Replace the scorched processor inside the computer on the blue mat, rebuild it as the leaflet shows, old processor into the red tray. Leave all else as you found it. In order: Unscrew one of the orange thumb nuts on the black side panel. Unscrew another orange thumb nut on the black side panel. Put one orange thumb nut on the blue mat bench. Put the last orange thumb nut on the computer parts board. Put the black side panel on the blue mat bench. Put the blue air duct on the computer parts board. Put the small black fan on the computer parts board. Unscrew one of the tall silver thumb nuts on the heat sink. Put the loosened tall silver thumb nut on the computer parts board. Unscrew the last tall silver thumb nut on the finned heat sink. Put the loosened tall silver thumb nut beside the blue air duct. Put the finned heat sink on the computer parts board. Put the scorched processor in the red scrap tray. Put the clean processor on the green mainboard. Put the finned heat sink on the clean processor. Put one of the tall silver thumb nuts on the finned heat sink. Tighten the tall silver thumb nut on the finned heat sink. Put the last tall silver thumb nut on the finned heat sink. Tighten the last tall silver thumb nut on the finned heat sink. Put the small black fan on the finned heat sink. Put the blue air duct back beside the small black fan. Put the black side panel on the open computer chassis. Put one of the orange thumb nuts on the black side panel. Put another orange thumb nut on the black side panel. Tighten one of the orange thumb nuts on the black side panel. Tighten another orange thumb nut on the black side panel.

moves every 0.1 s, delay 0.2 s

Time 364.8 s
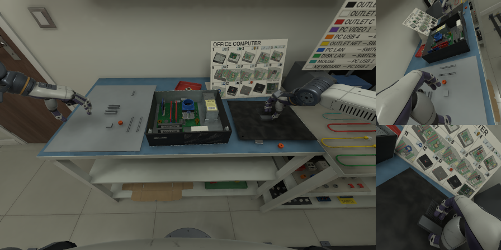C548 R599617376500600500500500600037t515520624i524573625m506573625r490540566l478539560e633551278 L395594349500600500416501446066t515494624i523413626m506413625r490460566l479461560e361553259 E501548

R500506500
R500506500
R500507500
R500506500
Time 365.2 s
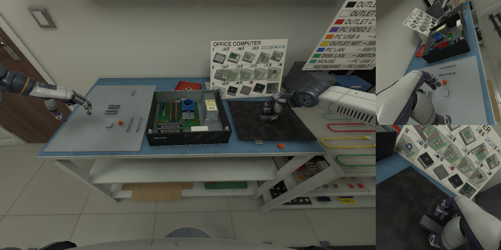C548 R599620376500600500500500600037t515520624i524573625m506573625r490540566l478539560e632551278 L395594349500600500416500446066t515494624i523413626m506413625r490460566l479461560e361553259 E501548

R500506500
R500505500
R500505500
R500504500
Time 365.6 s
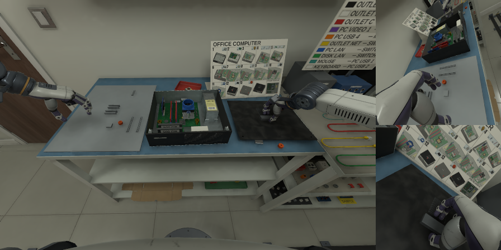C548 R599622376500600500500500600037t515520624i524573625m506573625r490540566l478539560e632552279 L395594349500600500416500446066t515494624i523413626m506413625r490460566l479461560e361553259 E501548

R500504500
R500505500
R500500500
Rt501501500
